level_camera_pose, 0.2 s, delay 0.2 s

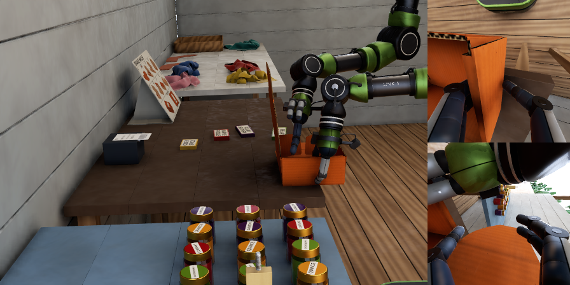R 193 383 1462, -28 25 -93, 1 -96 -27, 89, tips 0 -68 142, 12 38 147, -12 38 147. L 256 518 1463, -17 93 32, -9 30 -95, 14, tips 0 15 144, 12 -17 146, -12 -16 146. Base. Camera 1326, -1 27 96, 100 5 0
R548596615472525407501404473089t500500500i500500500m500500500 L564630616483593532491530405014t500500500i500500500m500500500 B500500500

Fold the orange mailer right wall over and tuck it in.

R557595645476539411498408460061t500528504i500501500 L563629617485596523492522403049t500519501i500485501m500484501
